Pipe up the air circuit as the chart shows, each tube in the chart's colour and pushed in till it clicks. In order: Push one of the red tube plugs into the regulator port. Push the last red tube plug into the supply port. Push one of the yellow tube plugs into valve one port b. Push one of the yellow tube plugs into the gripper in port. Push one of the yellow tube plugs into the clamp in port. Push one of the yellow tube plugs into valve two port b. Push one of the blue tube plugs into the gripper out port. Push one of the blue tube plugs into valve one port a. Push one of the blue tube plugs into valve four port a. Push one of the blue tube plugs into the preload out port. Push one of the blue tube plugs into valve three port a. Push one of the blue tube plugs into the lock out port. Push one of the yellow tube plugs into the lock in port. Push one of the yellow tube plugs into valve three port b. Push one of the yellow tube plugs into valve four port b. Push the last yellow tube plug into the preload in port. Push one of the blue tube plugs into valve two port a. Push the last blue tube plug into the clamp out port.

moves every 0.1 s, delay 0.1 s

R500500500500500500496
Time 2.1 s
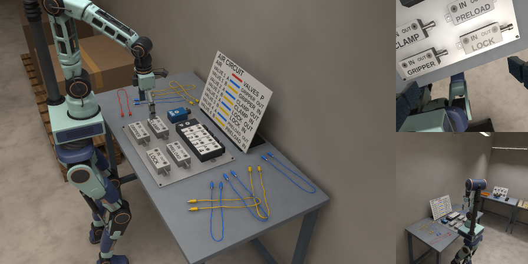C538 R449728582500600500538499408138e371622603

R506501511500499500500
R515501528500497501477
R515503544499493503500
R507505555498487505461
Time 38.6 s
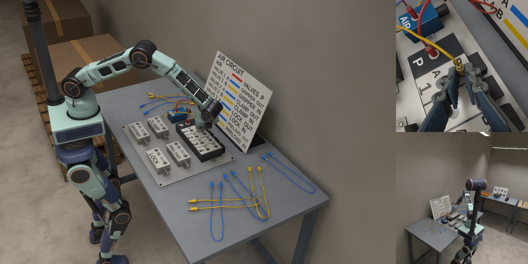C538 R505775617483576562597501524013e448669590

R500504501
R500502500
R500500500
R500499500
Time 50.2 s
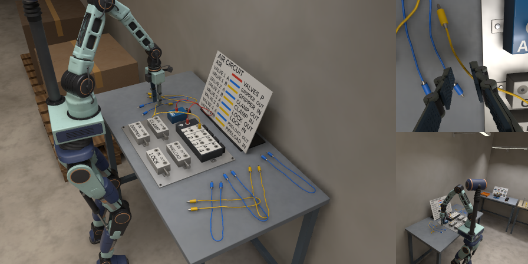C538 R448774673500600500564500423030e400636647

R500477501497474503500e494494492
R501476501496466503500e494494493
R501481502496463503500e497497495
R502484502495461502500
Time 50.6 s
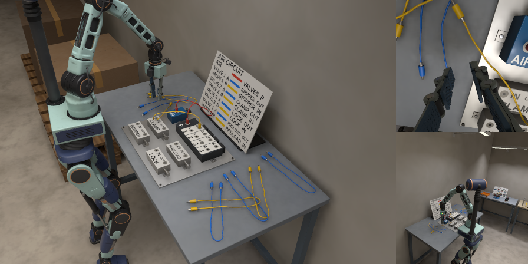C538 R448765673498600493594500465030e398633643

R503484502495461501500
R503485503495461501500
R503486503494461500500
R504486504494461499500
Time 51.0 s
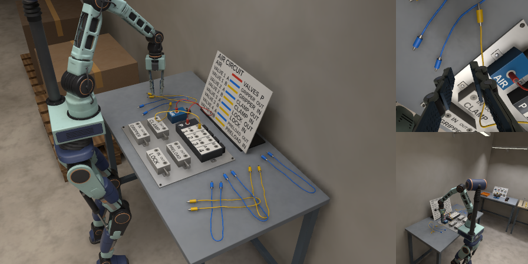C538 R450758675504599485597500523030e397632641

R504486505495460498500
R505485505496460497500
R505485505496461497500
R505484505496462496500
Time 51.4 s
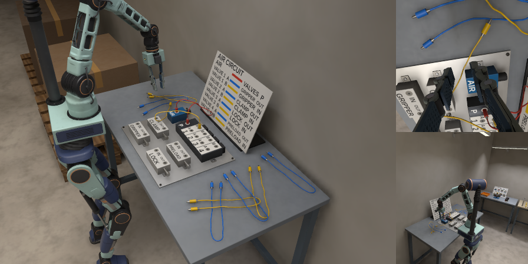C538 R452752677517597485567500574030e393630637

R506483506497463496500
R506480508498468496500
R506480508498477497500
R505487507499488499500
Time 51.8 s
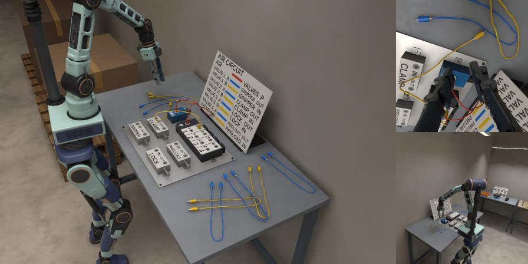C538 R454744680527596490533500594030e389627631

hold
R500500500500500500500
hold
hold
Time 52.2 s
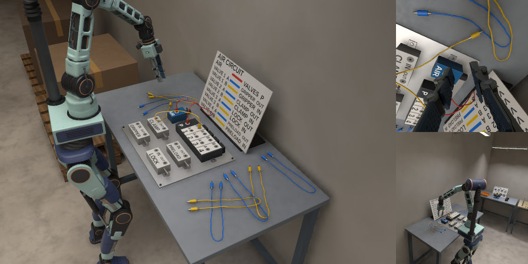C538 R454743680528596491530500595030e389627631

B499495505
B498487513
B496479520
B495473525
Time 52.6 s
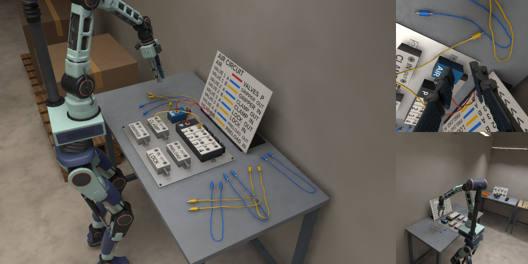C538 R453743678528596492526500596030e389627627

B495472527
B496475524
B497480519
B498489510
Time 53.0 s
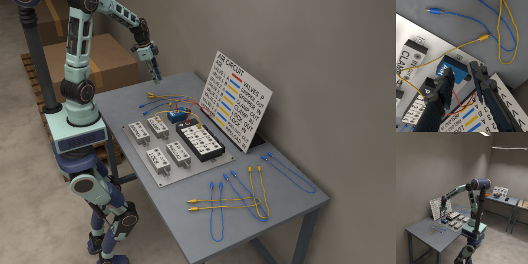C538 R450743674528596494520500598030e390627618

hold
hold
hold
hold
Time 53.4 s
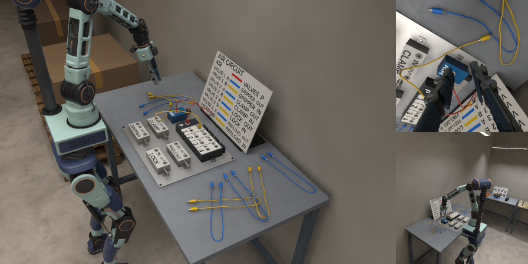C538 R450743674528596494520500598030e390627617

hold
hold
R504507499500513500500
R508513498500526499500
R509514498499534499500
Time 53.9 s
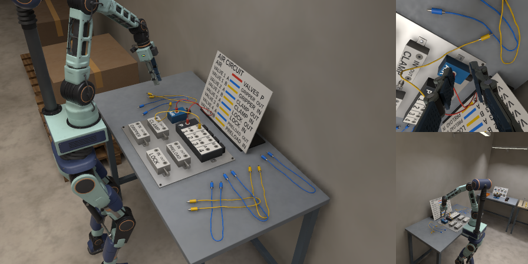C538 R452746673527596489538500592030e392628621

R506510498499538499500
R505509498499540499500
R504508499499540499500
R504508499499540499500
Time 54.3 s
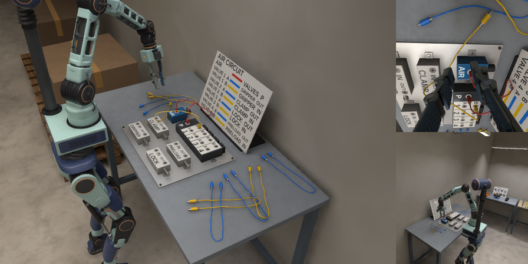C538 R454749672519595476578500562030e397634633

R503507499499539499500
R504507498498539500500
R504507498498541500500
R503508500499540500500e513516516
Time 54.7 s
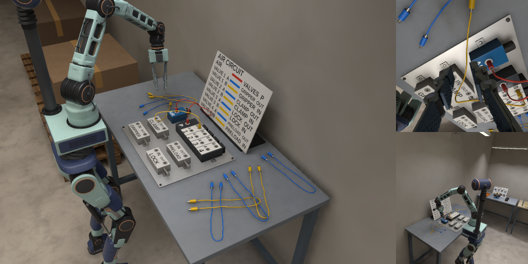C538 R455752672502594467600500506030e404641641

R503507499499539500500
R503506499499539500500
R503506499499540500500
R503507500499540500500
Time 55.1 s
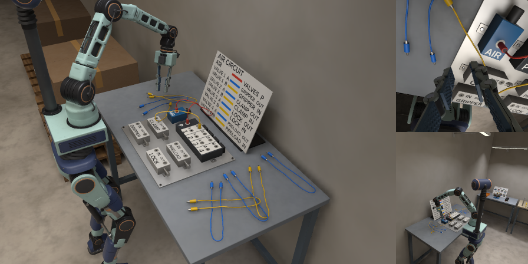C538 R457755671483594470586500449030e410647645

R503507500499540501500
R503506500500539501500
R503506500500539501500
R503507500500540501500
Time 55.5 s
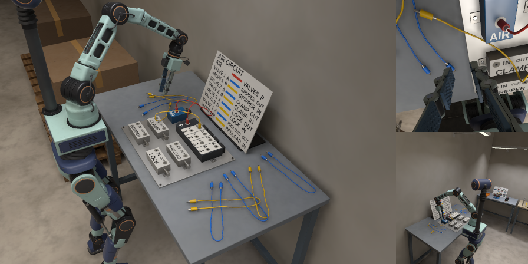C538 R458758672468593485542500409030e415649644

R503507501500540501500e503498496
R503506500500540501500
R503507501500540501500
R504507500500540500500
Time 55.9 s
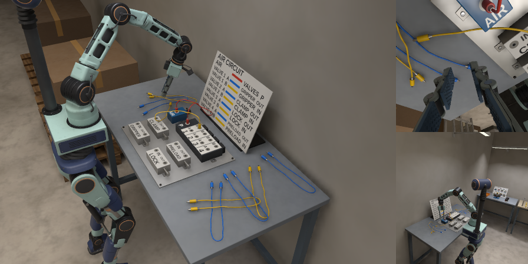C538 R459762672463593509475500403030e416648641

R504507500500539500500
R503507500500539501500
R503508500501540501500
R503509501501539500500
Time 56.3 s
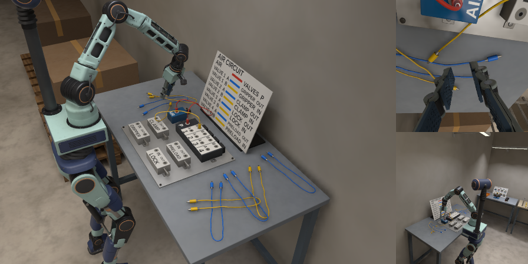C538 R461765672472592526430499428030e414644638

R503509500500539500500e485490496
R502510500500540500500e484491498
R502511500501539500500e485492497
R502515500501532500500
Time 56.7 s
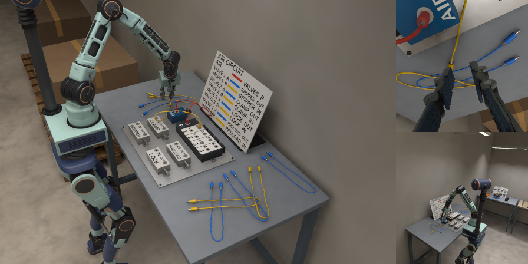C538 R462769672492592539402499480030e408640636

R501518499500523499500
R501513499500513499500
R500504500500504500500
hold
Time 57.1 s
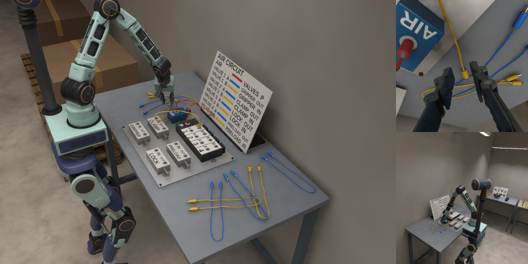C538 R462775672504591541401500510030e407640637

hold
R501505510505496500500
R503509520511491499503
R504513523515489499500
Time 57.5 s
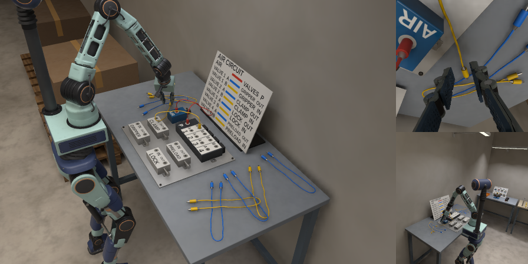C538 R462776675502589545400499505030e412643637

R504513521516488500500
R504516519515489501500
R503518517514491501500
R501518513508494500500
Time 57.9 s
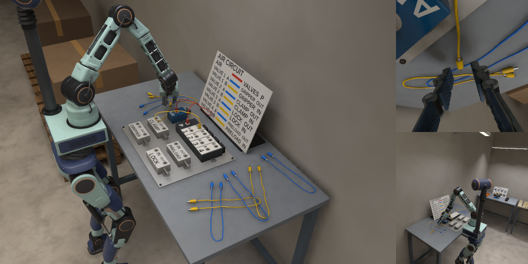C538 R464783683493578562401499489033e426654639

R501516508
R500512504501500500500
R500509501
hold
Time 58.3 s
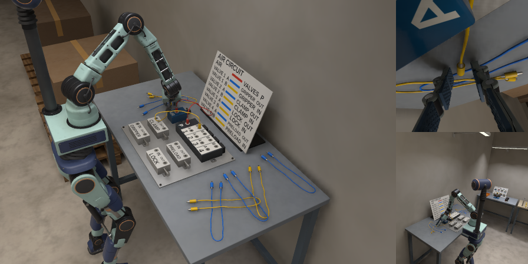C538 R464788686490574566401500485033e431659640

hold
R499504499499500500490
R499504499499500500490
R500504500499500501490
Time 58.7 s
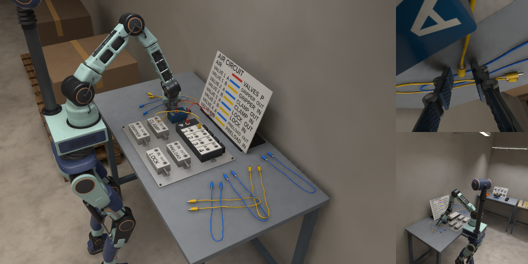C538 R464789686491574567401501486025e431659640

R500504500499500501475
R499504500
hold
hold
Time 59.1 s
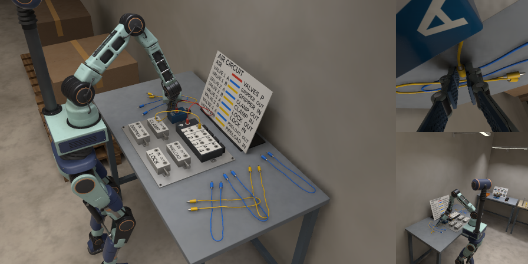C538 R465789687491574567401501486013e431659640

hold
R497500499
R496485499
R496465498e479474492
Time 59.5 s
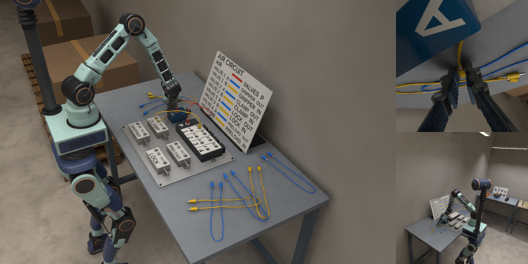C538 R464786686490574566401500486013e429657639

R492451492e471464485
R486448487e467460477
R479452480498499500500e464461472
R474459474495499500500
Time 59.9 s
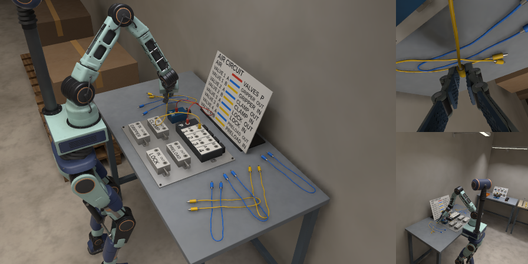C538 R460768682491575566401500486013e415641630

R470468471485498499500
R468476469474497498500
R471485470469497496500
R474490470467498495500
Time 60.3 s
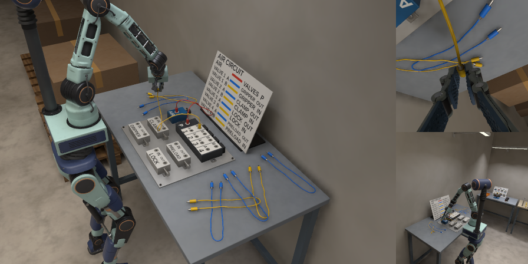C538 R446754668493592539401499483013e393628618

R476494470465498494500
R477497471465497493500
R477501470464497493500
R478504470464498493500e477512539
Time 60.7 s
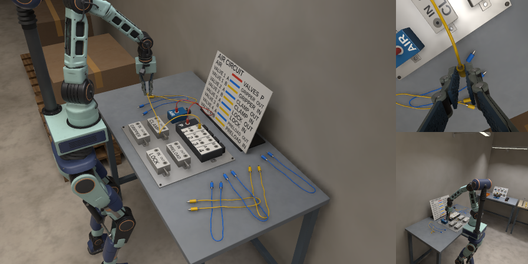C538 R435753655501600491402499480013e382627619

R479509469464498492500e474519552
R481514469465498492500
R486520469467498492500
R491526471471498493500
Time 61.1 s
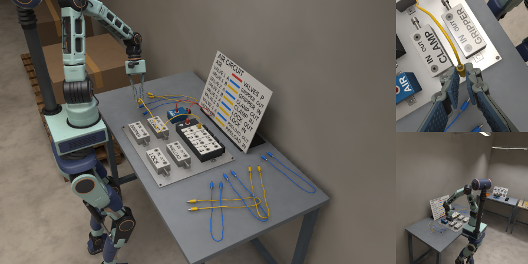C538 R428757644511585449402500478013e372638643

R496526476480498496500
R500523481489499498500
R502515488496500499500
hold
